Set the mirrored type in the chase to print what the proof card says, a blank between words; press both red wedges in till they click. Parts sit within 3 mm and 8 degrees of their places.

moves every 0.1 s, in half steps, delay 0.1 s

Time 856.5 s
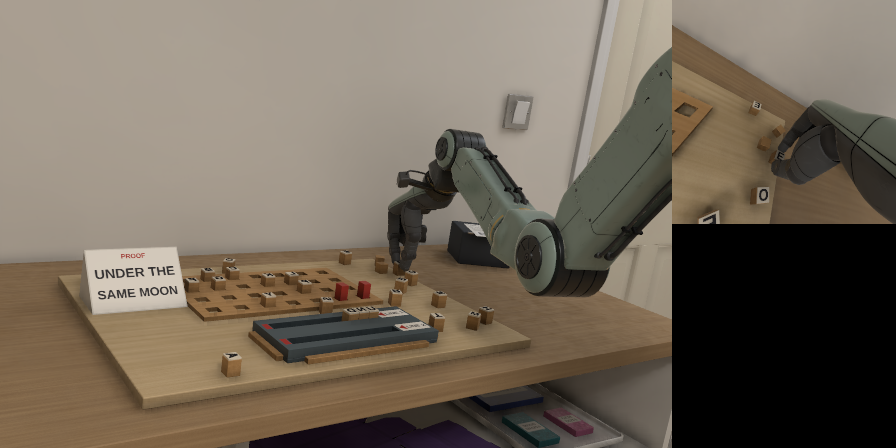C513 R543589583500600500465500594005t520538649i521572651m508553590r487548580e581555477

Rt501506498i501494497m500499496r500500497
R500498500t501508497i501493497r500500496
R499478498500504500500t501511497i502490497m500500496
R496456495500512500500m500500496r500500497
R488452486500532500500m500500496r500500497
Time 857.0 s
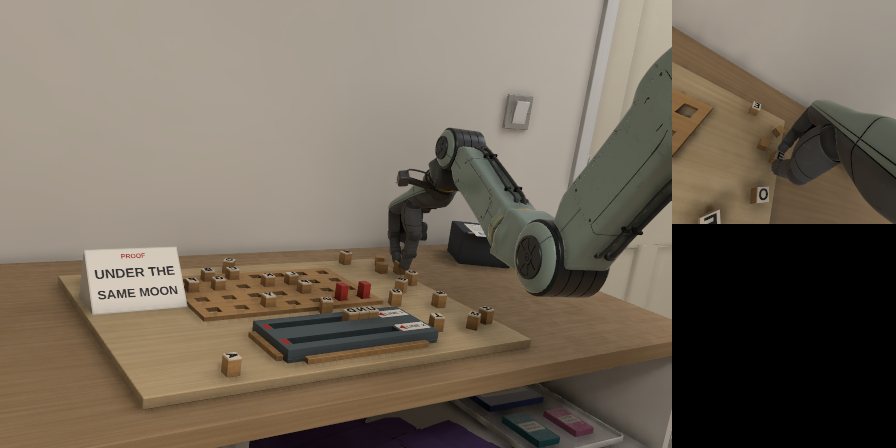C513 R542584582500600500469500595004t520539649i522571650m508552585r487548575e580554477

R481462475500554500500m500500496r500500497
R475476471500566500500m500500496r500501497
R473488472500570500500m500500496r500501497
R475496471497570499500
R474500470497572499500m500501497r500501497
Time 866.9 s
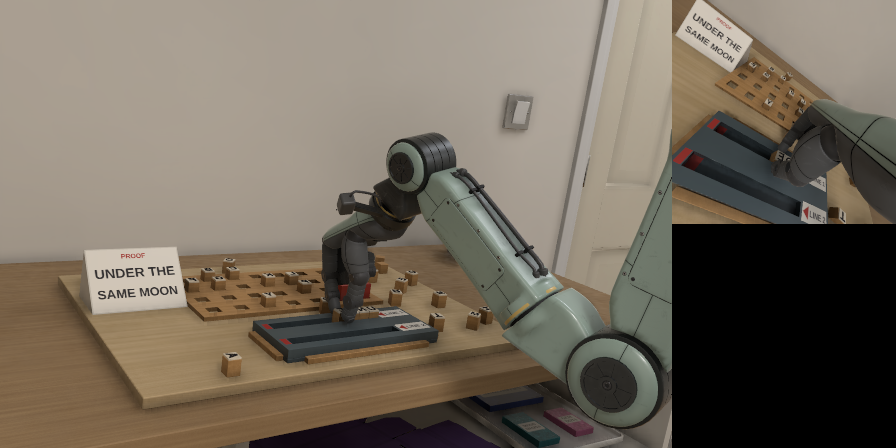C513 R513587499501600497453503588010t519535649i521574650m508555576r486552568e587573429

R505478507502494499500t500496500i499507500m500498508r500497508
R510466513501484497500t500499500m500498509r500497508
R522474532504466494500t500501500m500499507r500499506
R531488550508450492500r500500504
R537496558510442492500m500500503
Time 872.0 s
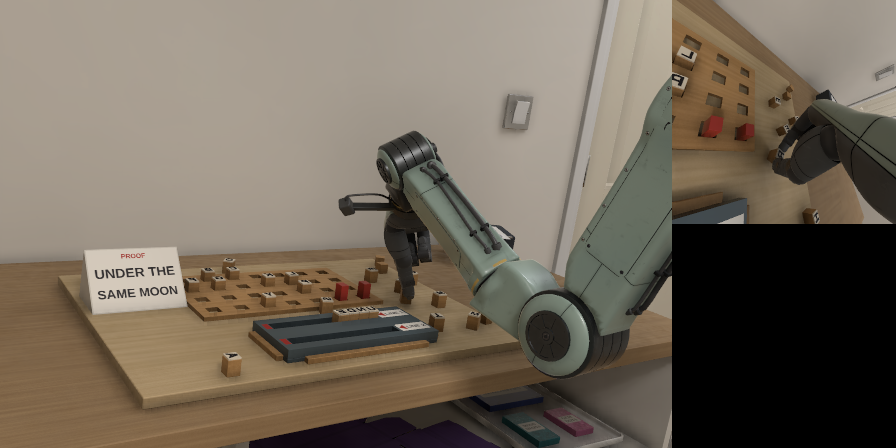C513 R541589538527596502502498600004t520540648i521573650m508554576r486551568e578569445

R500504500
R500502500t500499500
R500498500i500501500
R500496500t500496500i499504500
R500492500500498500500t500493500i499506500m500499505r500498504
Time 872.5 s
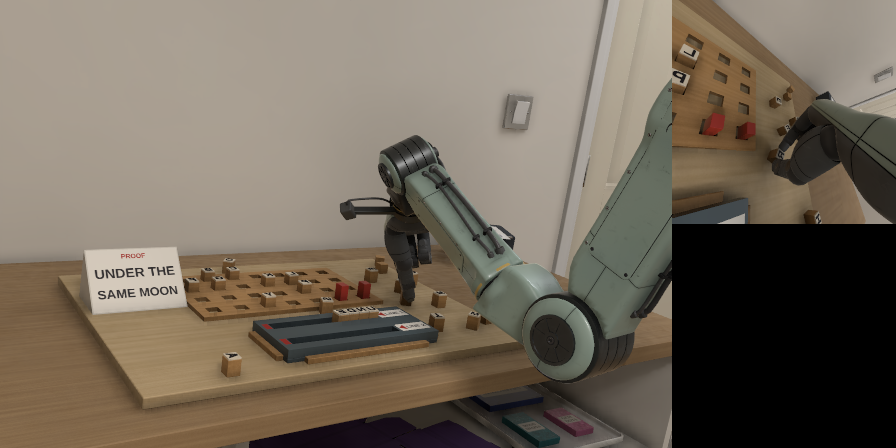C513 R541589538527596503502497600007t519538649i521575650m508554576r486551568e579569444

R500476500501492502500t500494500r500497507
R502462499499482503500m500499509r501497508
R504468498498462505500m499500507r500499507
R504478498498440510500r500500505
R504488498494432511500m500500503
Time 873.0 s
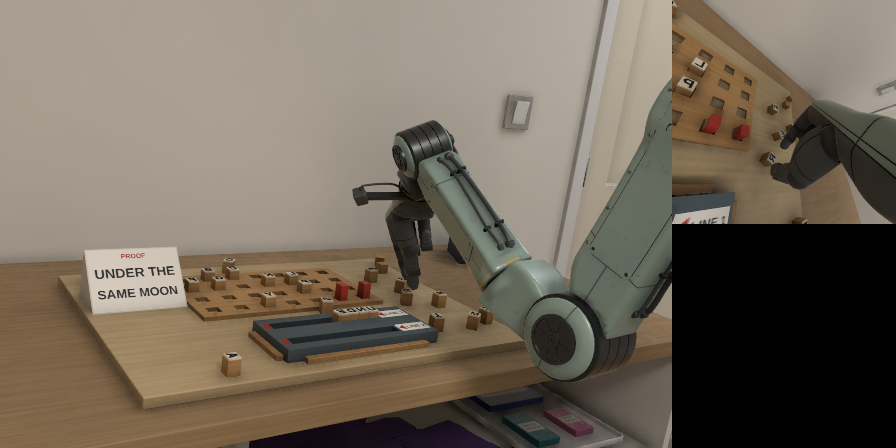C513 R541583538522597507480497598015t519532649i520581650m508552585r487548577e583570443

R504494500494432511500m500500503
R503498501494432511500r500500501
R503500501491430510500m500500502
R503500503488430507500
R503502503488426507500
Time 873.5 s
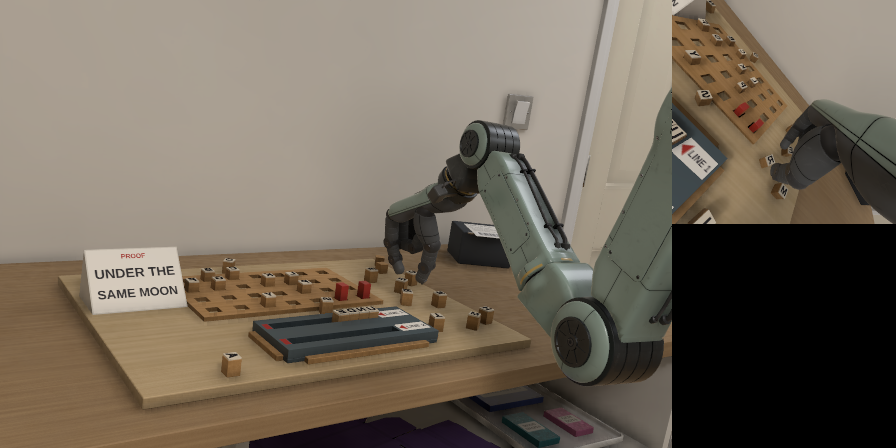C513 R541581538507599510424499565016t519532649i520581650m508552589r486548580e588569449

R502502506485420506500
R502504506484418504500
R500510504488436503500
R499514503492460501500
R500510500496480500500
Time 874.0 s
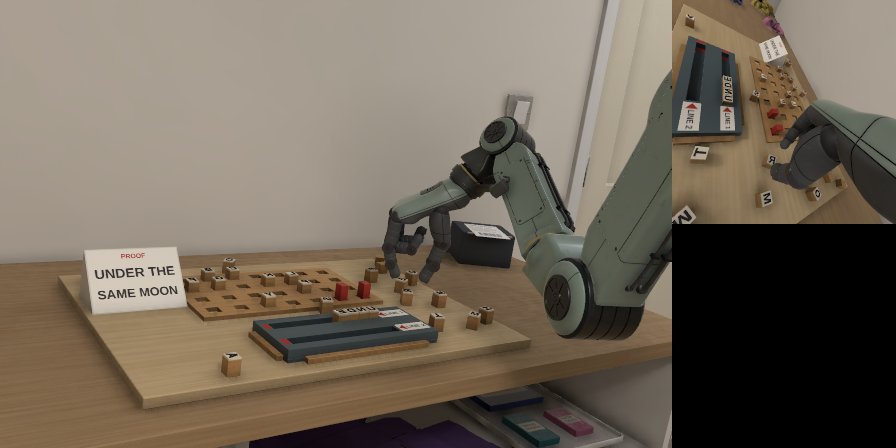C513 R541583539500600502400499505016t519532649i520581650m508552589r486548580e588562466

hold
hold
hold
hold
R500502500
R499514498t500504500i500496500
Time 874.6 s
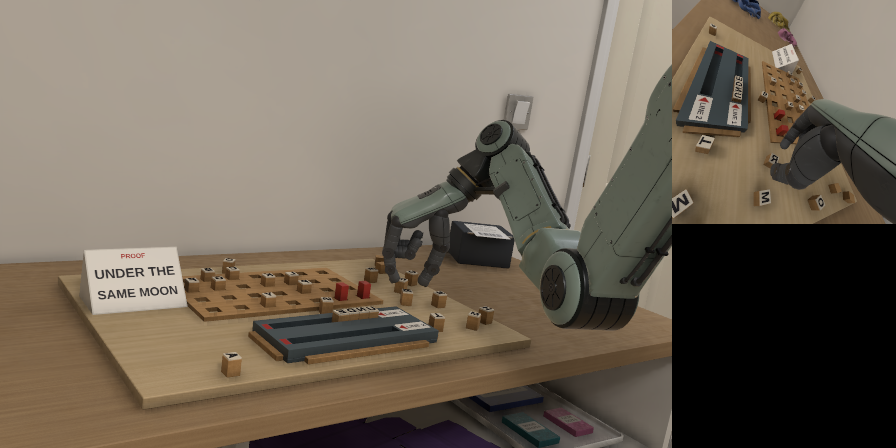C513 R542584539500600500400500500016t519532649i520581650m508552589r486548580e588562467

R499526498t500505500i500495500
R500526500
R500516500t500504500i500495500
R500508500t500504500i500495500
R500502500t500504500i501495500
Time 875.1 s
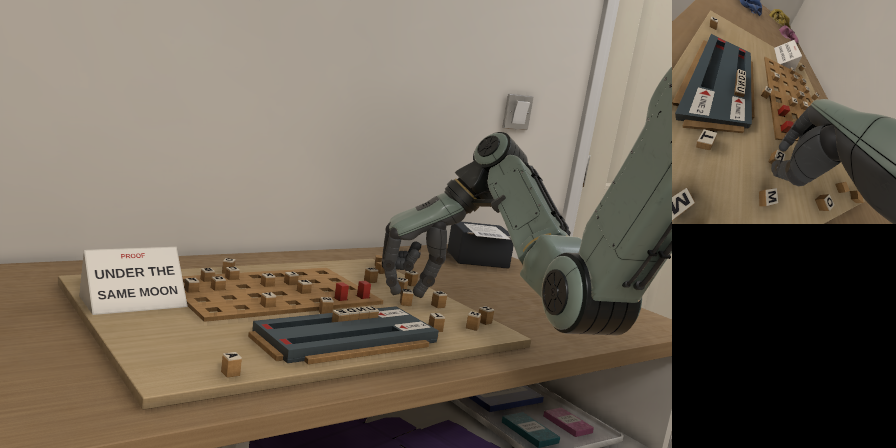C513 R541589538500600500400500500005t519538649i521574650m508552589r486548580e589563465

Rt500501500i501495500
Rt501503499i501497499r500500499
R499496498499502498500t501506498i501494498m500500497r500500497
R496474495499504498500t501510497i501492497m500500496r500500496
R490452487500508500500i501491497
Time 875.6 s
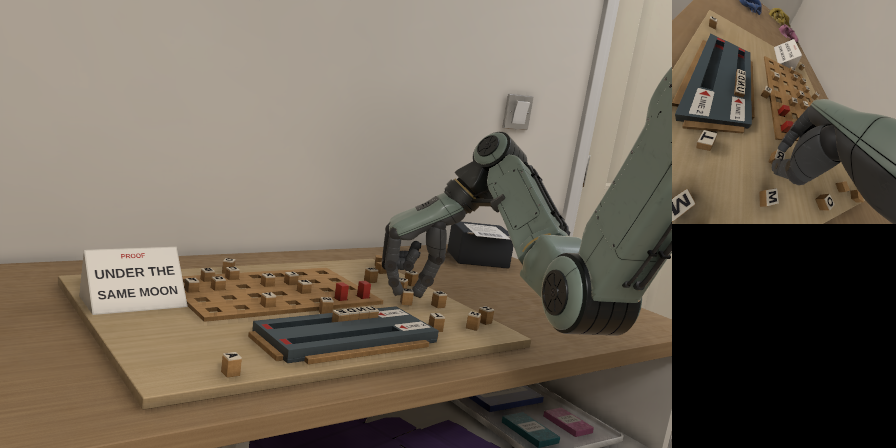C513 R541587538500600500400500501004t520539648i522572650m508552587r486548577e588562465

R472450464500526500500t501510497i501490497m500500496r500500497
R453456439500544500500m500500496r500500497
R441464425500552500500m500500496r500500497
R435476417500556500500m500500496r500501497
R436486418500558500500m500500496r500501497
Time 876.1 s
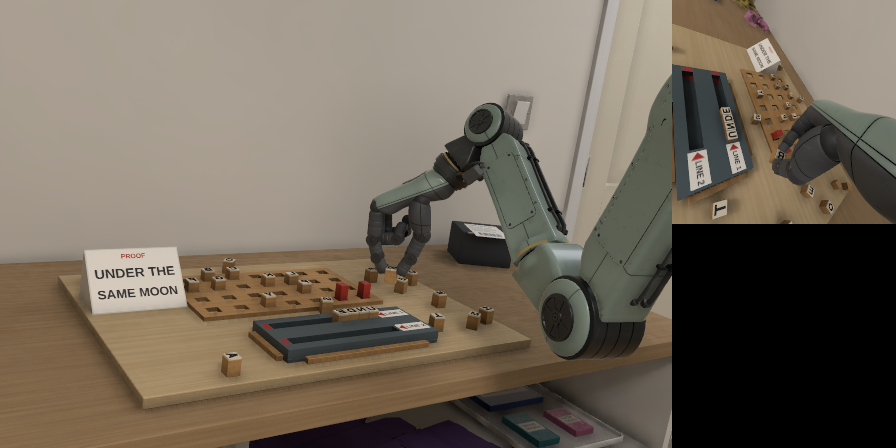C513 R529576522501600500408501540003t520540648i521572650m508552581r486549572e585568450

R443490424499554503500
R447492431499548503500m500501497r500501497
R449494435500546500500
R450500436500546500500
R451506438500544500500m500501499r500502499
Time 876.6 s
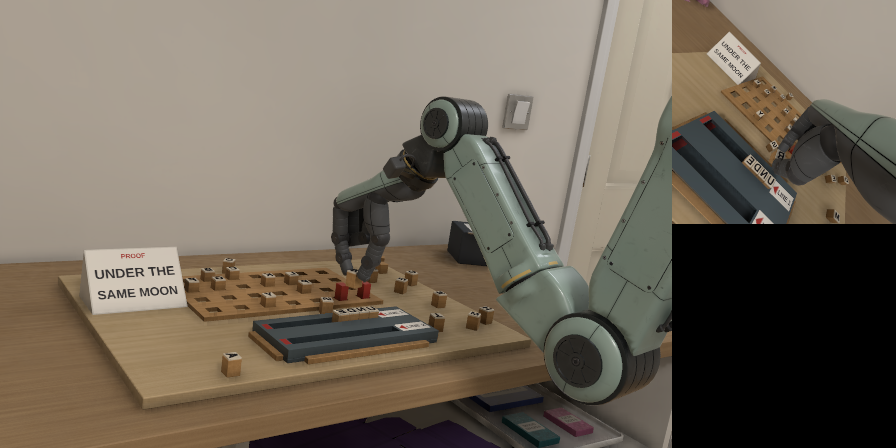C513 R513574501500600500440500580004t520540648i521572650m508553577r486550568e583572435

R458518446500538500500
R477536471498520501500
R493546494498506501500
R501530502
hold
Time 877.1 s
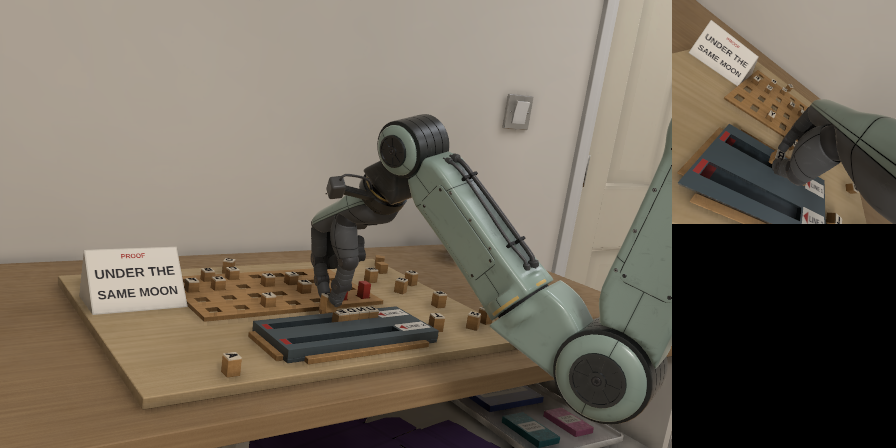C513 R508582496500600500452500588004t520540648i521572650m508554576r486552568e584573429

hold
R502506499505500502500
R504512500508498503500
R504516500
R503516501
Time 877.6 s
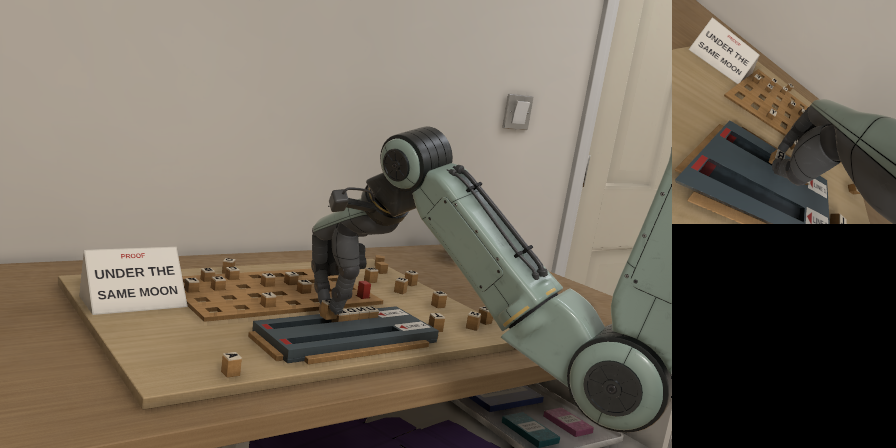C513 R509585496499600503451497587004t520540648i521572650m508554576r486552568e588573427

hold
hold
R500500500
hold
R500502500t501507499i501493498
R501506502t500502499i500497499
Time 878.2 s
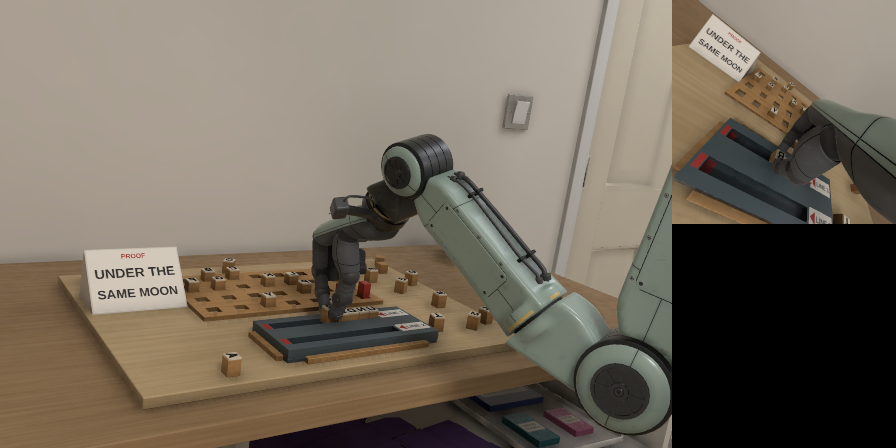C513 R509586496499600503451497587004t520540648i521572650m508554576r486552568e588573427

R503510503t500500499i500501500
R505508502t500500499
R503504501t500499500i500501500
Ri500501500
R500498500t500497501i499503500
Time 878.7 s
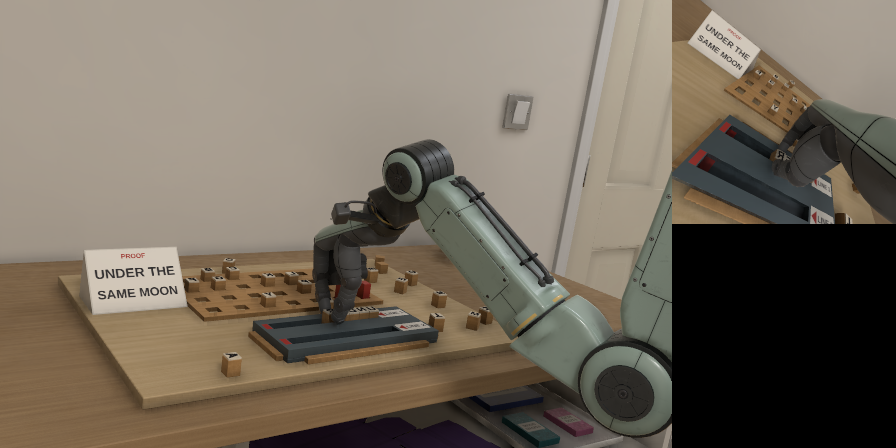C513 R509587496499600503451497587007t519538648i521574650m508554576r486552568e589573426

R500496500t500494501i499507500m500499503r500498503
R501492502m500499504r500499506
R502478506m500499509r500499506
R505466517500496500500m500499505r500499507
R512474556503484497500r500498505
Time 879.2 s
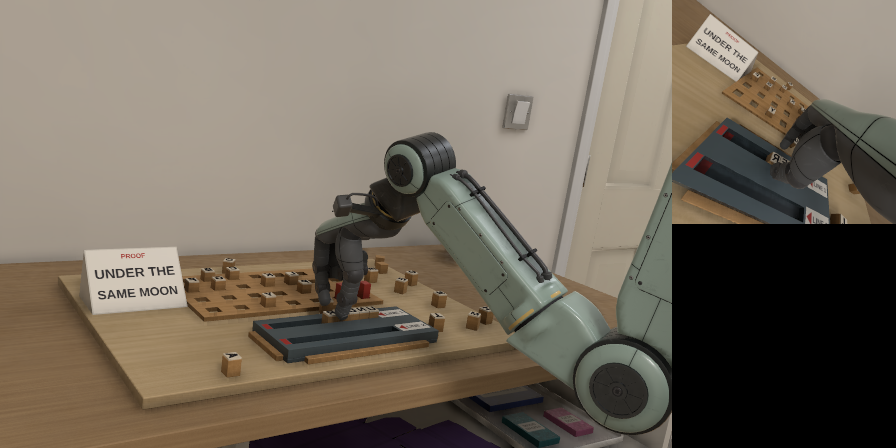C513 R510582499499600504448496585016t519532649i520581650m508552584r486550576e587573428

R521488593503474492500m499500503r500498505
R527496612503468492500m499501504
R530500620506466493500
R530500620506466493500m500500503
R530498620506466493500m500500502
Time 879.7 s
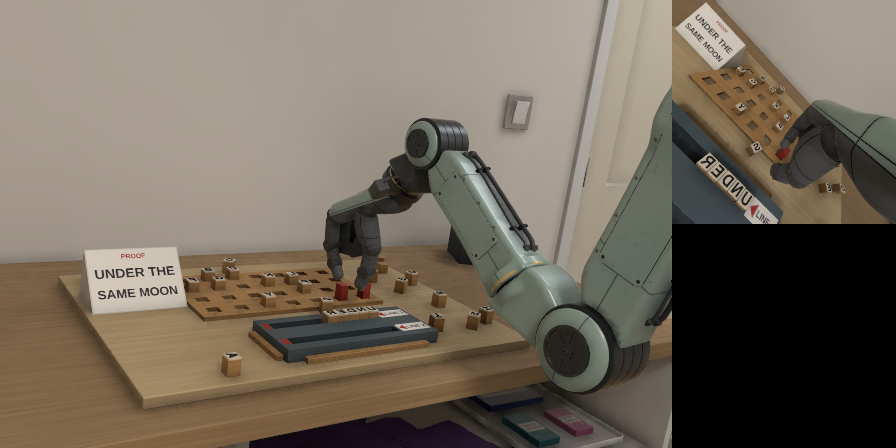C513 R517582528504600507427498568016t519532649i520581650m508553588r486548580e581569445

R530500620508466494500m500500502
R530502620508466494500m500500501
R530500620508466494500
R529498618509466496500
R528500610509468496500
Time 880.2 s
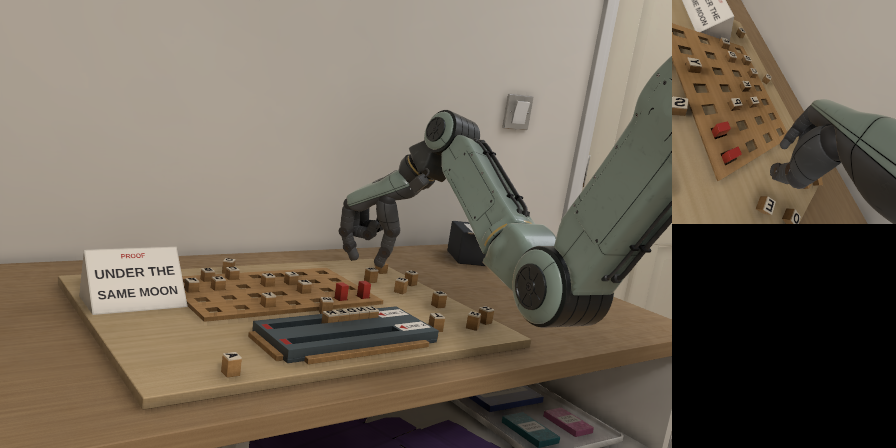C513 R525581561506599515408499540016t519532649i520581650m508553589r486548580e579558470

R526500604509470496500
R524502594509472496500
R519504583508476499500
R518506575506478500500
R515510563506482498500
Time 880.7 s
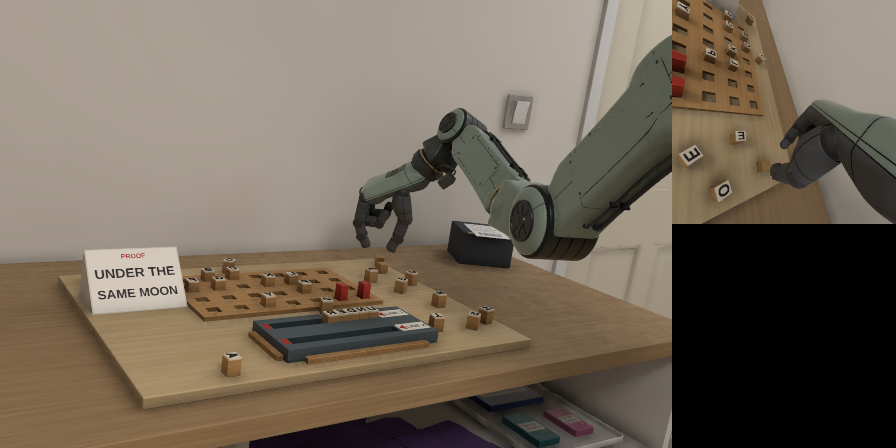C513 R532582586503597523401500516016t519532649i520581650m508553589r486548580e581542492

R511520547506486498500
R505522528504490500500
R500512511
hold
hold
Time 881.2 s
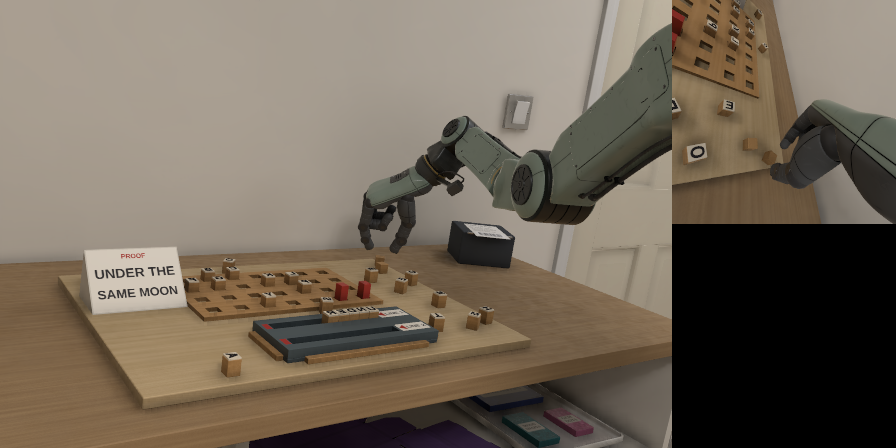C513 R534585594502597525400500508016t519532649i520581650m508553589r486548580e582535498

R499500498
hold
hold
R498500501
hold
hold
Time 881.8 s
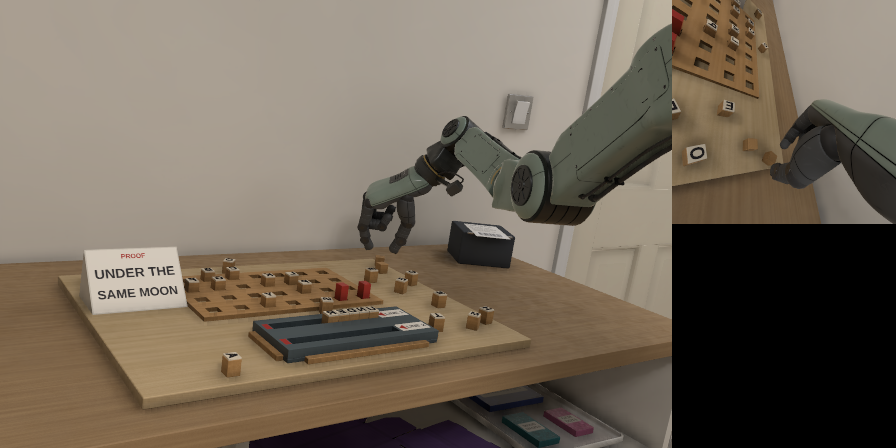C513 R533585594502597526400500508016t519532649i520581650m508553589r486548580e581535498

hold
R500514500t500505500i500496500
R500526500t500506500i500494500
R500524500t500506500i500494500
R500516500502500499500t500505500i501494500
Rt500505500i501494500
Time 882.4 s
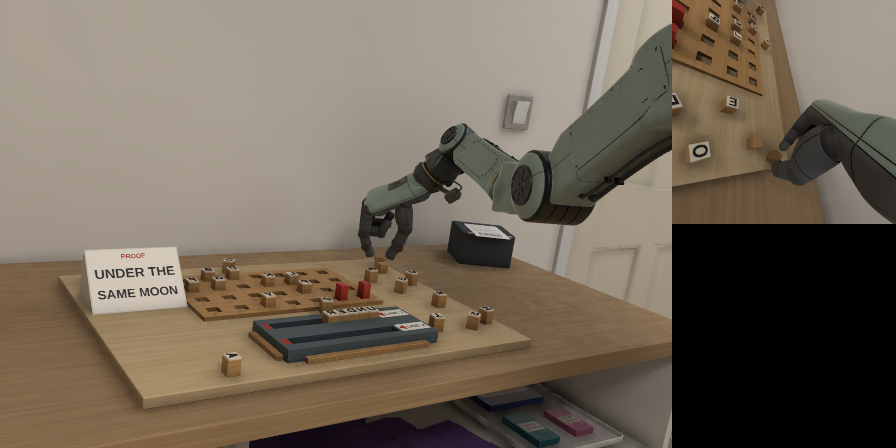C513 R533590594502597526400500508006t519538649i521575650m508553589r486548580e581535498

Rt500505500i501494500
Rt500503499i500496499
Rt501506498i501494498m500500497r500501497
R500496500t501507497i501493497m500500496r500500496
R498476496t501511497i501491497
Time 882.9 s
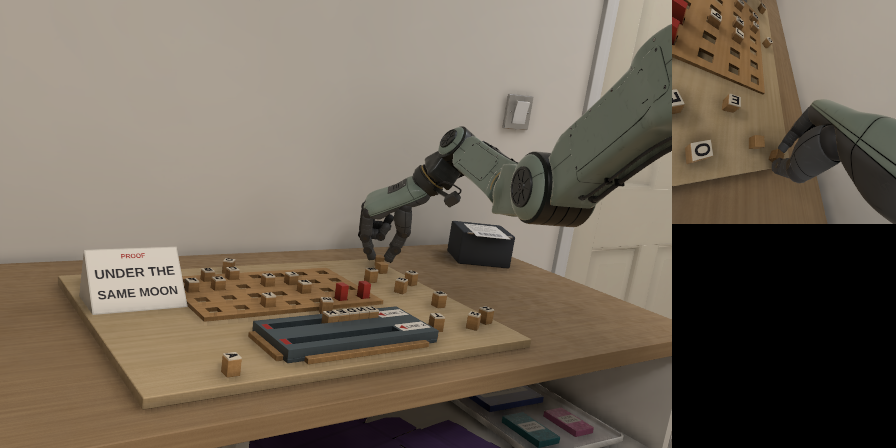C513 R533590594502596526400500508004t519539649i521572651m508553588r486549578e581535497

R496456491500502500500i501490497m500500496r500500497
R490456472500508500500t501511497m500500496r500500497
R486464452499514498500i502489497m500500496r500500497
R483470442497516499500m500500496r500501497
R481474439498518501500m500500496r500501497
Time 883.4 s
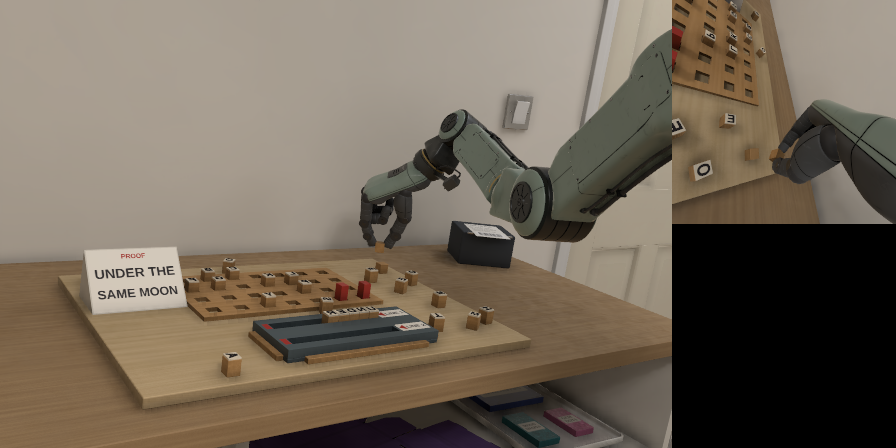C513 R531580585505596526401500517003t519540649i521572650m508553581r486549572e580544489

R476486428500520500500
R474494418500522500500m500500497r500501497
R469496405498526501500
R466496393498530501500m500501498r500501498
R465496385499532498500
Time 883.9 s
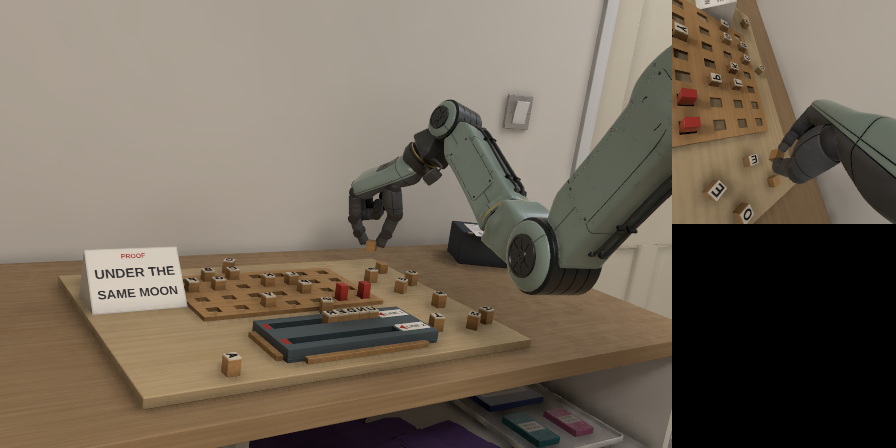C513 R525577564509597525407499537003t519540649i522572650m508553577r486550569e578559469

R464496381499534498500r500501499
R463494379500534500500
R463496379498534501500
R461496380497534499500
R461496380499534498500
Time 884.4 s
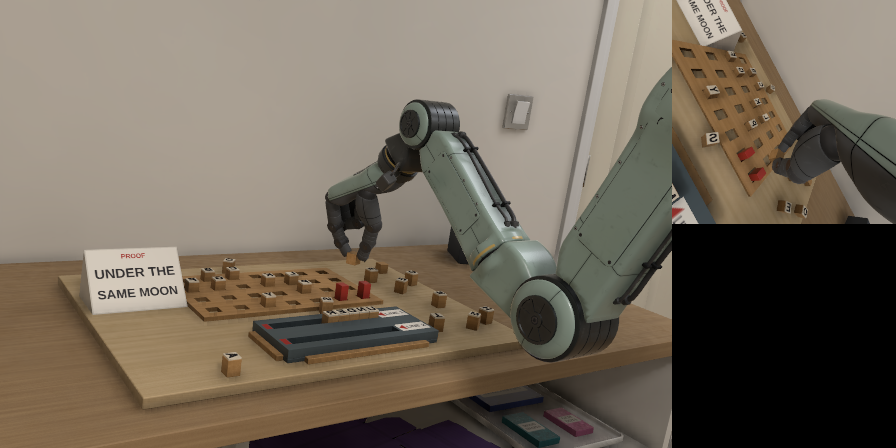C513 R515575531516597521423499564004t519540649i522572650m508554576r486551568e576568446

R461496380499534498500
R464496381497532499500
R466502391497530499500
R469514405499528498500
R476530428499520498500
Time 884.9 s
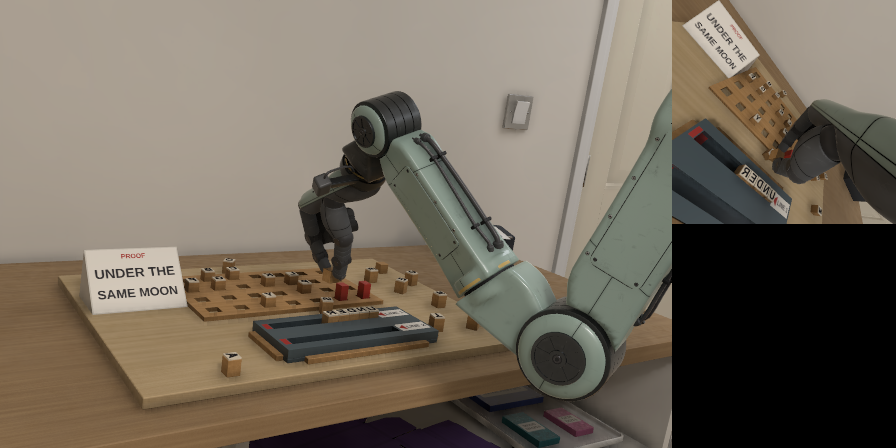C513 R506575500521597515446498584004t519540649i522572650m508554576r486551568e573570433

R489546463
R497544493
R501524502498500501500
hold
Rt502510497
